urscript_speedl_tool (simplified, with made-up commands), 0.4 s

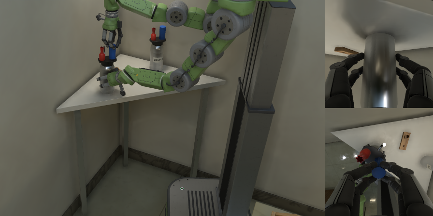R -192 864 1776, 0 100 -1, 49 0 87, 4, tips 19 -11 145, 18 10 145, -18 11 145, -18 -12 145. L -215 1057 1766, -49 54 69, -82 0 -58, 67, tips 18 43 146, 18 -40 147, -18 -39 147, -18 43 147. Base. Camera 1942, 3 57 82, 100 -6 0

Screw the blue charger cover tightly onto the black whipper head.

right: speedl(in_tool([0.001, 0.001, 0.002, 0.01, 0.00, 2.08]), a=5)
right: rq_move(255)
right: set_thumb([0.000, 0.000, 0.000])
right: set_index([0.000, 0.000, 0.000])
right: set_middle([0.000, 0.000, 0.000])
right: set_ring([0.000, 0.000, 0.000])
left: speedl(in_tool([0.000, 0.000, 0.000, 0.00, 0.00, 0.00]), a=5)
left: rq_move(150)
left: set_thumb([0.000, 0.000, 0.000])
left: set_index([0.000, 0.000, 0.000])
left: set_middle([0.000, 0.000, 0.000])
left: set_ring([0.000, 0.000, 0.000])
set_base([0.000, 0.000, 0.000])
